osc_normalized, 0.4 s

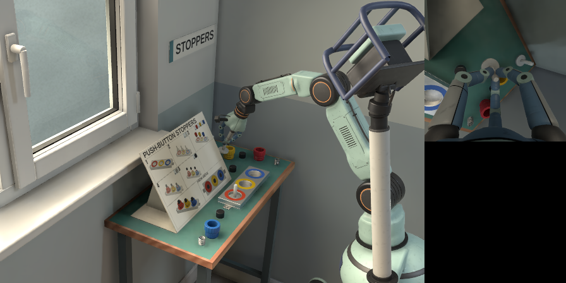R 618 -141 111, 42 -6 -91, 35 -91 22, 8, tips 0 -11 146, 9 5 146, -13 8 146. Base. Camera -207 1464 997, 43 -78 -44, -86 -50 5

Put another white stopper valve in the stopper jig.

[-0.499, 0.328, -0.014, 0.013, 0.074, 0.084, 1.00, 0.000, 0.000, 0.000, 0.000, 0.000, 0.000, 0.000, 0.000, 0.000, 0.000, 0.000, 0.000]
